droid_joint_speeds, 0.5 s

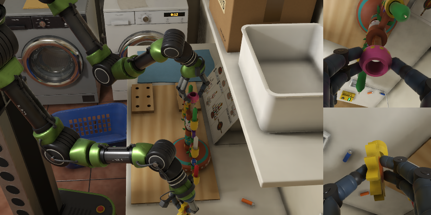R joints 7 19 89 -12 -68 -148, 653 -298 172, 9 13 -99, -82 58 0, 11, tips 0 -15 146, 12 11 146, -12 14 146. L joints -20 30 102 -27 -99 -137, 632 65 342, 8 -12 -99, 84 55 0, 34, tips 0 25 145, 12 -27 146, -12 -25 146. Torso joints 785. Base. Camera 707 -1022 1233, -13 74 -66, 99 17 0

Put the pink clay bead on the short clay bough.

[0.00, 0.00, 0.00, 0.00, 0.00, 0.00, 1.00, 0.000, 0.000, 0.000, 0.000, 0.000, 0.000, 0.000, 0.000, 0.000, 0.00, -0.03, -0.02, 0.00, 0.05, 0.02, 0.84, 0.000, 0.000, 0.000, 0.000, 0.000, 0.000, 0.000, 0.000, 0.000, 0.000, 0.000, 0.000, 0.000]
